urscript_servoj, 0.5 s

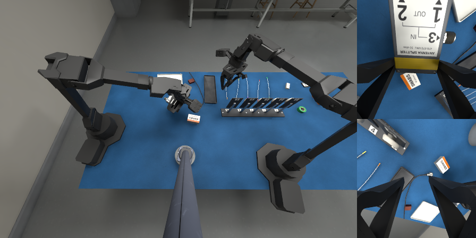R joints 44 18 73 13 92 -8, 344 -132 190, -19 13 -97, -77 60 23, 42. L joints 70 15 97 -15 62 -38, 252 73 98, 26 -4 -97, 88 -40 25, 60. Camera -99 12 647, 43 9 -90, 20 -98 0
servoj([0.7662, 0.3124, 1.2802, 0.2305, 1.6005, -0.1419]) # right
rq_move(93) # right
servoj([1.2248, 0.2560, 1.6858, -0.2600, 1.0850, -0.6605]) # left
rq_move(25) # left

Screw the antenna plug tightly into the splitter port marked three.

servoj([0.7466, 0.4017, 1.2535, 0.3965, 1.5703, -0.7393]) # right
servoj([1.2296, 0.1327, 1.8256, -0.5377, 0.9176, -0.9798]) # left
rq_move(43) # left
